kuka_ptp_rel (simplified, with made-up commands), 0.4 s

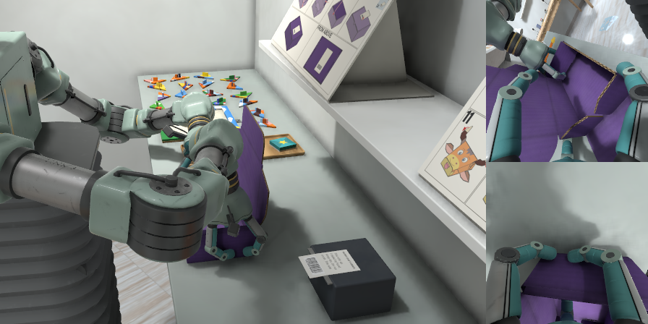R joints 82 32 -92 109 -139 102 75, 487 -120 773, 14 0 -99, -87 48 -12, 30, tips 0 -26 132, 10 4 134, -28 16 133. L joints 31 37 -30 107 -98 78 165, 448 65 841, 2 -94 -34, -87 15 -47, 142, tips 0 87 143, 51 -30 152, -79 -45 140. Torso joints 256. Base. Camera 381 -949 1386, 13 89 -44, 99 -14 1

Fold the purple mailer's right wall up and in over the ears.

R: GRIP(5.6)
R: SET_thumb({thumb_x 0.0, thumb_y 15.8, thumb_z -8.2})
R: SET_index({index_x -14.8, index_y -8.8, index_z -17.0})
R: SET_middle({middle_x 19.3, middle_y -11.4, middle_z -13.2})
L: GRIP(126.5)
L: SET_middle({middle_x -1.0, middle_y -0.9, middle_z -0.2})
